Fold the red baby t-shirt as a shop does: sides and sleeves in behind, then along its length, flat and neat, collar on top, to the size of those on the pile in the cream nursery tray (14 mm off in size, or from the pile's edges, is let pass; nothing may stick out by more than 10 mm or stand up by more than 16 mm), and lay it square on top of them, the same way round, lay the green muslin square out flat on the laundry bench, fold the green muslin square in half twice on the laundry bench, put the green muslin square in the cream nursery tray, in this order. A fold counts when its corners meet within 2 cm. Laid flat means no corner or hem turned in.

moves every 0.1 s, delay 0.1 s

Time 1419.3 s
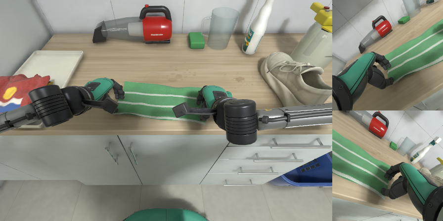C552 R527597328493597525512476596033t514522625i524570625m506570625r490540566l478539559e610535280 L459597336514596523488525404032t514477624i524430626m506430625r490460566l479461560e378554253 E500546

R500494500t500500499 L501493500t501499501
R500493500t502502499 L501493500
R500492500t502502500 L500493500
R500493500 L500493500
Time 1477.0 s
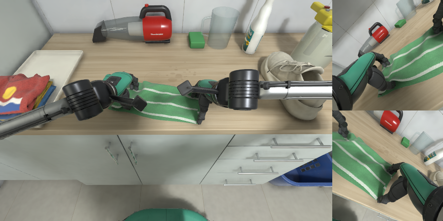C552 R525598332487599504500496600087t516496624i524599625m507598625r490540566l478539559e610532279 L470597341505596528484529406056t515489624i524418625m507418626r490460566l478461560e387563265 E500546

Rt499500500 Lt500501500
Rt499500500
hold
R500501501t498499500
hold
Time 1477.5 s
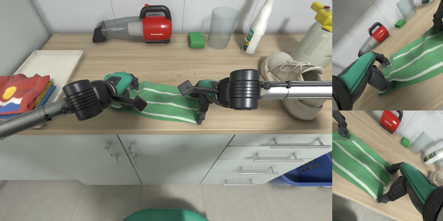C552 R525598332487599504500496600087t516496625i524599625m507598625r490540566l478539559e611532279 L470597341505596528484529406056t515489624i524418625m507418626r490460566l478461560e387563265 E500546

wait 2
Rt498500499 L499501501
hold
L498500501
R500501500 L497500501
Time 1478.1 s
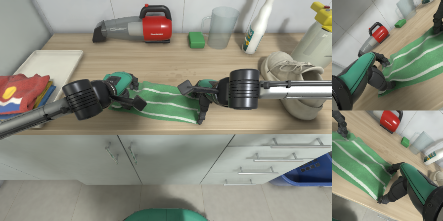C552 R525599332487599504500496600088t515495624i524599625m507598625r490540566l478539559e611532279 L470597341505596528484529406056t515489624i524418625m507418626r490460566l478461560e387563264 E500546

L497500502t499501500
L497500502
L497500502
L496500501
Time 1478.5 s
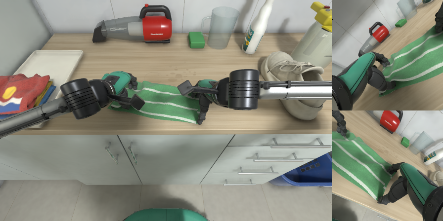C552 R525599332487599504500496600088t515495624i524599625m507598625r490540566l478539559e611532279 L468597342505596528484529406056t516490624i524418625m507418626r490460566l478461560e387563264 E500546

Rt499500501 L495500501
L494500502t498500500
Rm499500500 L493500502
L492500502t498499500
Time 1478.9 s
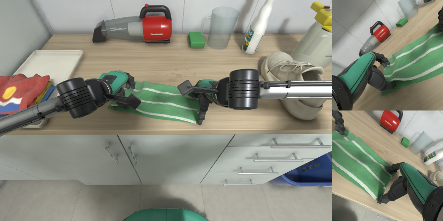C552 R525598332487599504500496600088t515495625i524599625m507598625r490540566l478539559e611532279 L466596342505596529484529406056t516490624i524418625m507418626r490460566l478461560e385562263 E500546

Rt499500500 L493500501
Rt500499500i500499500m500499500 L493500501
Rt500504501i500496501m501497500r500501499l501500499 L493500501
Rt500510501i499494501m500494500r500500497l501500497 L493500502
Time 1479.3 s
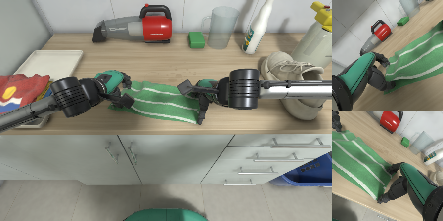C552 R525598332487599503500496600088t515495625i524598625m506598625r490540566l478539559e611532279 L463596343505596529484529406056t514489624i524418625m507418626r490460566l478461560e384560261 E500546

Rt500514502i499493501m500493500 L494500502e496493498
Rt500512501r500500497 L494500502t501500500
Rt500506500r500500497l501500498 L495500501
Rt500501499i500500499m501500500r500500497l501500498 L496500501t501500500
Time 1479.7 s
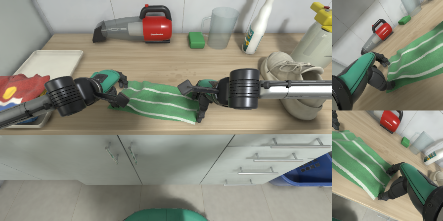C552 R525598332487599503500497600072t515504626i523591626m506591625r490540563l479539557e611532279 L460597344505596529484529406055t514488624i524418625m507418626r490460566l478461560e382558260 E500546

Rt500499499m500501500r500500497l500500498 L495500501
Rr500501498l500501498 L495500501
Ri501500500m500499500 L496500501
Rm500499500r499501501l500500501 L496500501
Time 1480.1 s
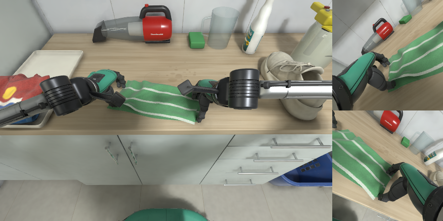C552 R525599332487599503500497600074t515502625i523591625m506591625r491540560l479540554e611532279 L458596344505596529484529406055t515488624i524418625m507418626r490460566l478461560e381556258 E500546

Rt499500500r499501502 L496500500
Rt500499500r499500503l500499503 L497500500
hold
Rr500500502 L499500501
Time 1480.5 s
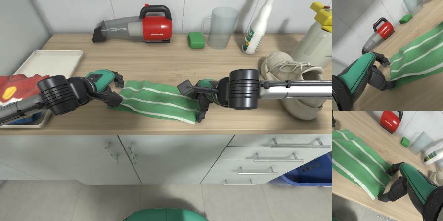C552 R525599332488599504500496600073t515502625i524591626m506591625r490541562l479539556e611532279 L457597344505596529484529406055t515488624i524418625m507418626r490460566l478461560e380555257 E500546

Rl500500501
Rm500501500r500500501
Rr500500501l500500501
hold
Rr500500501
R500500500
R500498500 Lt499501500
R500495500 L499500500
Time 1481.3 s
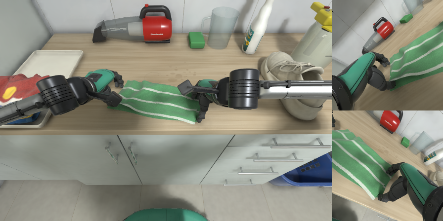C552 R525598332488599503500497600074t516502625i524591626m506591625r490541564l478539558e611532279 L456597344505596529484529406055t515488624i524418625m507418626r490460566l478461560e380555257 E500546

R500493500 L498500500
R500493500t499494499i500508500m500507500r500500502l501500502
R500493500 L499500500
R499494500500501500500
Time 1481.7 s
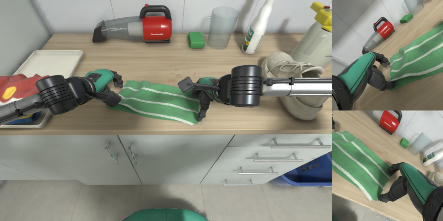C552 R525596332488599504500496600077t515500625i524593626m506593625r490540565l478539558e611532278 L456597344505596529484529406055t515489624i524418625m507418626r490460566l478461560e380555257 E500546

R497497500501502500500t500498500
R496498500502503500500 L500501500
R496499500502503499500
R495499500502504499500e494496508 L500502500
